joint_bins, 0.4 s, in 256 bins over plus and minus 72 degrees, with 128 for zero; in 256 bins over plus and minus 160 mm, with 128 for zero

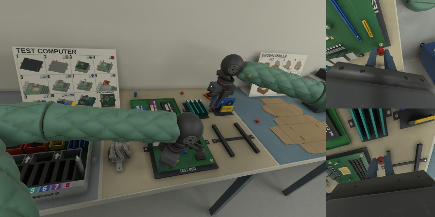R joints 83 49 -80 112 -92 96 -117, 722 -202 934, 0 1 -100, 0 -100 -1, 20. L joints 84 41 -94 139 77 -100 155, 496 107 866, 10 19 -98, -84 54 2, 21. Torso joints 587. Base. Camera 208 247 1380, 72 -27 -64, -23 -96 14

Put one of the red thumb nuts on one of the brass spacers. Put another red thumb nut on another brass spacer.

128 128 128 128 128 128 128 36 128 128 128 128 128 128 128 37 128 128 128 128
